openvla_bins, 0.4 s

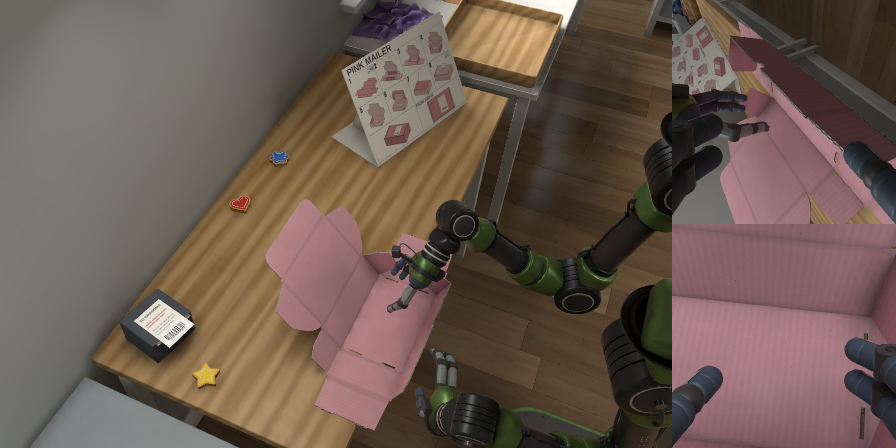R 139 152 1583, -46 47 75, 23 -75 61, 80, tips 0 -50 145, 12 48 147, -12 48 147. L 193 310 1411, -9 -39 92, -37 87 33, 79, tips 0 49 146, 12 -48 147, -12 -48 147. Base. Camera 2156, 0 -67 -75

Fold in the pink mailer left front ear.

117 155 159 127 128 128 163 128 128 128 128 128 128 128 128 128 125 140 159 120 153 168 161 128 128 128 128 128 128 128 128 128 128 128 128
